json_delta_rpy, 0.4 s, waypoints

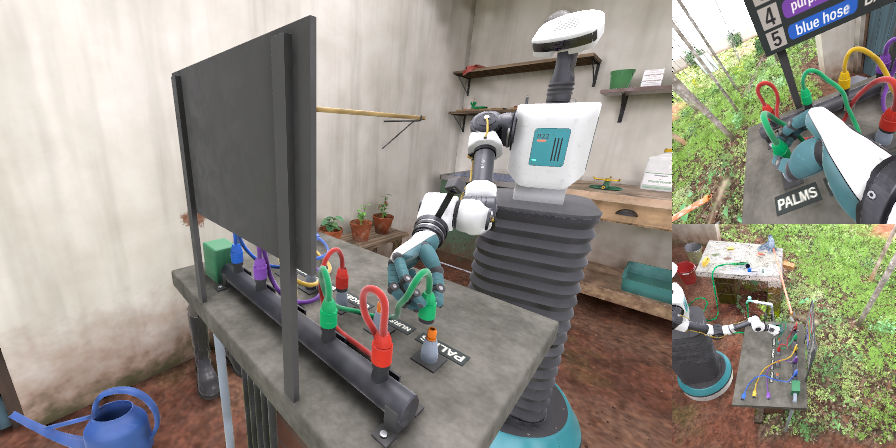R 756 -141 106, 58 58 -57, 70 -71 -1, 19, tips 14 30 124, 24 62 126, 6 65 125, -10 44 56, -22 42 51. Base. Camera 1198 -36 358, -81 -51 -29, -54 84 2

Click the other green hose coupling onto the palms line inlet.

{"arm": {"position": {"x": -0.3, "y": 11.7, "z": 0.0}, "grip": 0.04, "thumb": {"thumb_x": 4.3, "thumb_y": 25.5, "thumb_z": -9.9}, "index": {"index_x": -2.9, "index_y": -17.0, "index_z": -6.3}, "middle": {"middle_x": -0.2, "middle_y": -10.2, "middle_z": -4.7}, "ring": {"ring_x": -0.2, "ring_y": -0.5, "ring_z": 0.6}, "little": {"little_x": 0.5, "little_y": -0.4, "little_z": 0.5}}, "base": {"forward": 0.2, "left": 0.2, "turn_left": -0.1}}
